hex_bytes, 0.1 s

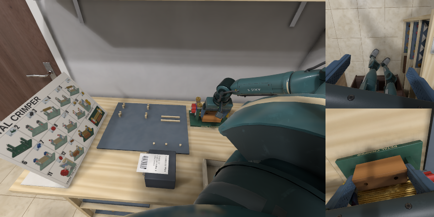R 255 516 543, 2 96 27, -100 0 6, 95. L -466 295 -59, 0 100 0, 32 0 95, 110. Base. Head -42 41. Camera 593, 0 66 75, 100 0 0

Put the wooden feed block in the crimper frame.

80B7FF835800800800388800800800800800800000800800800800800
